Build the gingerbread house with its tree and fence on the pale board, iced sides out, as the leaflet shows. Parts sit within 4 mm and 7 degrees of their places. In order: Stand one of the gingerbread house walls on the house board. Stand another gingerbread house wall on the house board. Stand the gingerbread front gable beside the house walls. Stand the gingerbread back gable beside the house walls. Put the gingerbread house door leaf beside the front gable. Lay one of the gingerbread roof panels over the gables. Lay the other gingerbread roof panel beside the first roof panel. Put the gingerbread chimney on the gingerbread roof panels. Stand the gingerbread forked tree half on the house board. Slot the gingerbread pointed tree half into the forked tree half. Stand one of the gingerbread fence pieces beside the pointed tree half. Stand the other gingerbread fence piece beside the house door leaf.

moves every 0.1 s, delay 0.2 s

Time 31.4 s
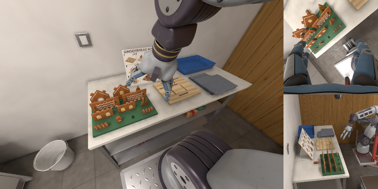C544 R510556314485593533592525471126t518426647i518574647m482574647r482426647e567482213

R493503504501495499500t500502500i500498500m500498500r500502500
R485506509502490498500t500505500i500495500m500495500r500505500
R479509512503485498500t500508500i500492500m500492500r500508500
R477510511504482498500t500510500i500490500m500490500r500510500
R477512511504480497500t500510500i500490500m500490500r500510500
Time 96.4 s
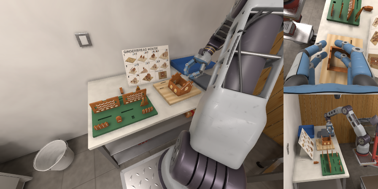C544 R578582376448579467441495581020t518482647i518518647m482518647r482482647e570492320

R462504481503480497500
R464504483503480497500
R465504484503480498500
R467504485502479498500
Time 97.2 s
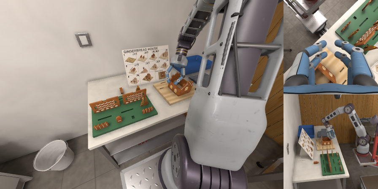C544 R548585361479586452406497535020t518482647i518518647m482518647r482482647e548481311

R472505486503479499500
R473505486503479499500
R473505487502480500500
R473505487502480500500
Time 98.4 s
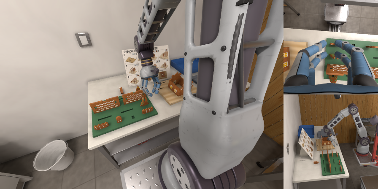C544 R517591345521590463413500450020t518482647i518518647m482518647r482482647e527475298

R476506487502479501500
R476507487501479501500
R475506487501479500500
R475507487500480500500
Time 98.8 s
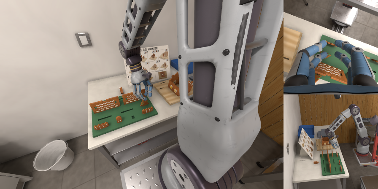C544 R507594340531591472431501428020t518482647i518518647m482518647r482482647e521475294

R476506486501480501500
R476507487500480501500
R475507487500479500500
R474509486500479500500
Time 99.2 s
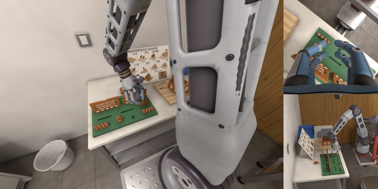C544 R497597335537591483454501411020t518482647i518518647m482518647r482482647e516475290

R474509485500479500500
R474509486500479500500
R473510486500480501500
R473510485500480501500
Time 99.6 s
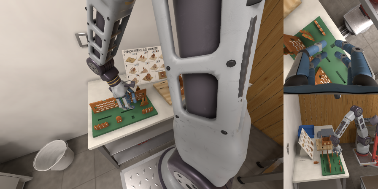C544 R487600330541591494483502402020t518482647i518518647m482518647r482482647e510475287

R472512484499480500500
R471513484499479499500
R471515485499480499500
R475515487499483499500
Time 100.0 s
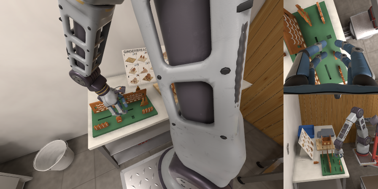C544 R476604325541591506511501401020t518482647i518518647m482518647r482482647e503477284

R481516490498487499500
R489510494
hold
R500500500500500500500
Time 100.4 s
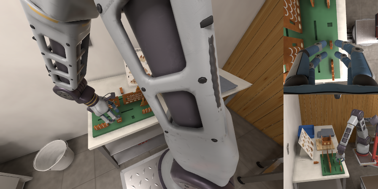C544 R466610320540591514535499406020t518482647i518518647m482518647r482482647e495480283

hold
hold
R501502500501500500500
R501505499
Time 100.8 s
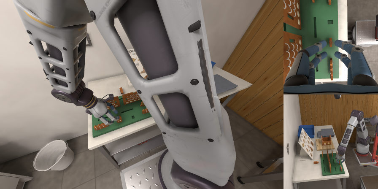C544 R465611319540590514537498407020t518482647i518518647m482518647r482482647e493481283

R501513499501499500500
R500520500
R500519500
R500512500
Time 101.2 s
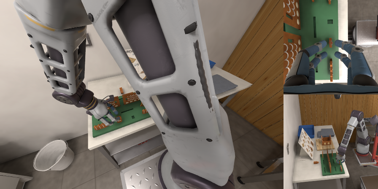C544 R465613319540590515537499407020t518482647i518518647m482518647r482482647e492481283

hold
hold
hold
hold
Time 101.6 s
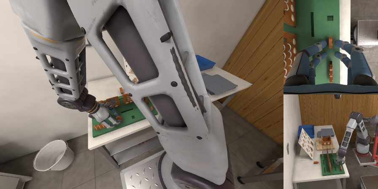C544 R465619319540590516538499407020t518482647i518518647m482518647r482482647e488484285

Rt500503500i500498500m500498500r500503500
Rt500506500i500495500m500495500r500506500
Ri500495500
Rt500506500i500494500m500495500r500506500
Rt500506500i500494500m500495500r500506500
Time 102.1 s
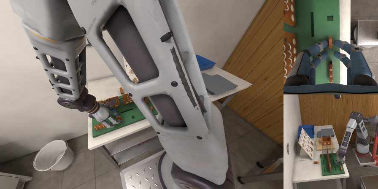C544 R465619319540590516538499407013t518486647i518515647m482516647r482486647e488484285

Rt500506500i500494500m500495500r500506500
Rt500501500i500499500m500495500r500506500
Rt500500499m500495500
Rt500502498i500496498r500502499
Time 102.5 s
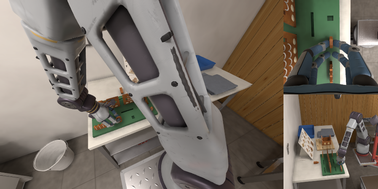C544 R465619319540590516538499407005t518491648i518512648m482510647r482492647e488484285

Rt500508498i500491497m500495498r500506497
Rt500511496i500486495m500491495r500511494
Rt500512495i500483493m500488493r500514493
hold
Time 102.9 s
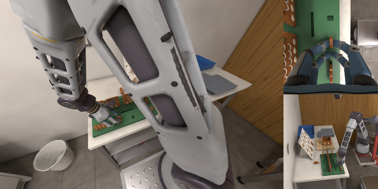C544 R465619319540590516538499407004t518492647i518511647m482507647r482494647e488484285

hold
R500494500
R500486500501501501500
R501477501502501502500
R502472501502502503500
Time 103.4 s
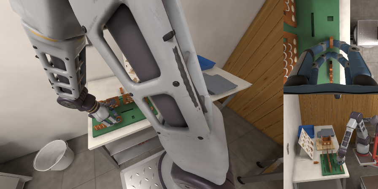C544 R465617319540590516538500407003t518492647i518511648m482507646r482496646e489484284

R505465505504505505500
R509461510505508506500
R516461519505512505500
R521465527505515505500
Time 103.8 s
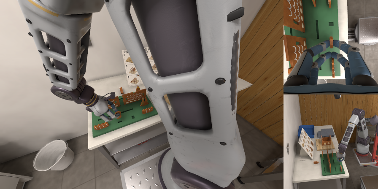C544 R467605320536592518533506406003t518492647i518511648m482507646r482496646e498478280

R525471533505518503500
R527477535504519501500
R527484537503520500500
R527486537502520499500
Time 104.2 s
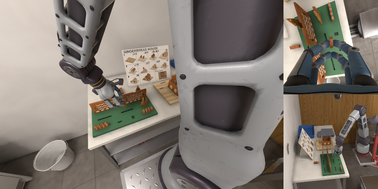C544 R475592331534593517511514402003t518492647i518511648m482507646r482496646e512473278

R527489538502520499500
R527491538502520498500
R529493538502520498500
R528494538502520498500
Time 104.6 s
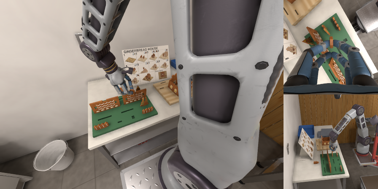C544 R487587346538592509483516403003t518492647i518511648m482507646r482496646e515473283

R529495539502520498500
R529496539501520497500
R531496540501519497500
R531496540502519497500
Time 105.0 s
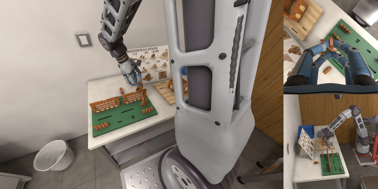C544 R498584361541591499457519412003t518492647i518511648m482507646r482496646e516475293

R532497541502520498500
R533499542502520498500
R535499543502520498500
R535500542502519497500
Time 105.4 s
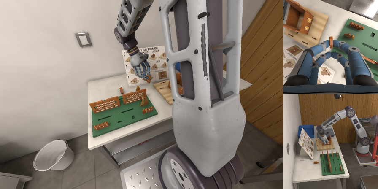C544 R511583377542590489435522427003t518492647i518511648m482507646r482496646e518480306

R537501543502519497500
R538502544503519498500
R539502544503519498500
R539503542503519498500
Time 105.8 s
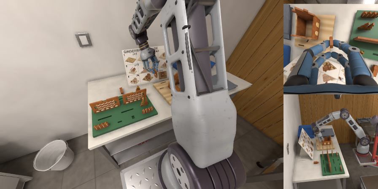C544 R526583394541589479419525448003t518492647i518511648m482507646r482496646e522488321

R540506542504518498500
R542507541504517498500
R543510539504517498500
R544513536504517499500
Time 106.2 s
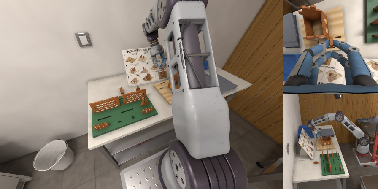C544 R542585411537589473408529472003t518492647i518511648m482507646r482496646e529500336

R545518531504516499500
R545524525502515498500
R540532514499513498500
R534537504496511499500
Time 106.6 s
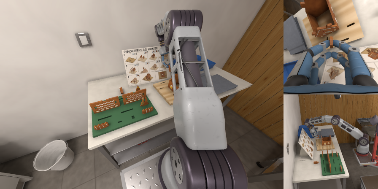C544 R560591424531590469405532496003t518492647i518511648m482507646r482496646e538516349

R524537494494509499500
R516536490493507499500
R508530490494504499500
R505525493496503500500
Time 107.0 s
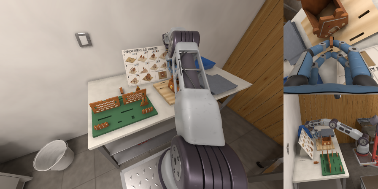C544 R572605425527587459406533508003t518492647i518511648m482507646r482496646e547532357

R502515496498501500500
hold
hold
hold
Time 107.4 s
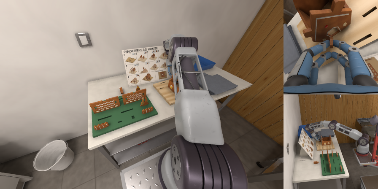C544 R574613422526585454406534509003t518492647i518511648m482507646r482496646e549538359

R499502500500501499500
R499505500501501499500
R500507500501501499500
R501506500
R500505501
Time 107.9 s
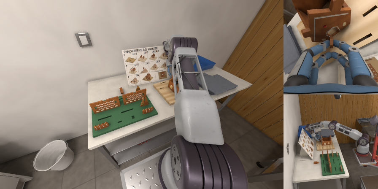C544 R574614422527585454407535510003t518492647i518511648m482507646r482496646e548538359

R497503501
R495502500
R496502500500500501500
R500501500500500506500
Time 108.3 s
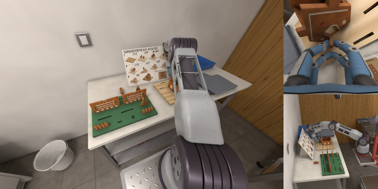C544 R574616422527585454407535511003t518492647i518511648m482507646r482496646e548539360

R505500500501500511500
R509500499502500516500
R510500499502500518500
R511501499502500518500
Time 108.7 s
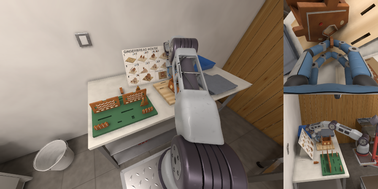C544 R573617422520587454405528511003t518493647i518511648m482507646r482496646e550539359

R510502499502500516500
R508503499501500512500
R505503500500500508500
R503501500
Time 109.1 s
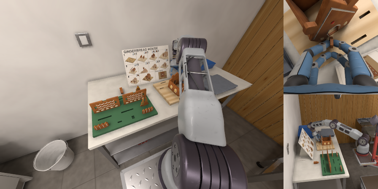C544 R577617422499590457401505512003t518493647i518511648m482507646r482496646e559539358

hold
hold
hold
R500502500
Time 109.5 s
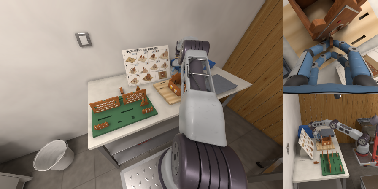C544 R578618422493590457401497512003t518493647i518511648m482507646r482496646e562541358

R500503500
R500504500
R500503500t500510496i500482492
hold
hold
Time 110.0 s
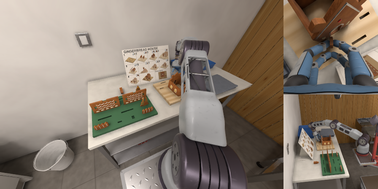C544 R578619422493590457401498512003t518493647i518511648m482507646r482496646e561541358

Rt500508496i500487494m500491496r500510495
Rt500503499i500495499m500497499r500503499
Rt500499500i500501500m500501500r500499500
hold
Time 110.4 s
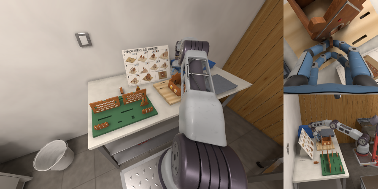C544 R578619422493590457401498512003t518492647i518511647m482507646r482496646e561542358

Ri500501500r500499500
Rt500499500m500501500
Rt500497500i500503500m500503500r500497500
Rt500493499i500506499m500507500r500492500
Rt500492499i500507499m500509500r500489500
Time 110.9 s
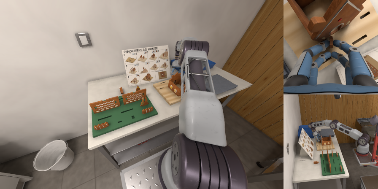C544 R578619422493590457401498512007t518490648i518513648m482509646r482494647e561542358

Ri500504499
Ri500501500
Ri500499500
hold
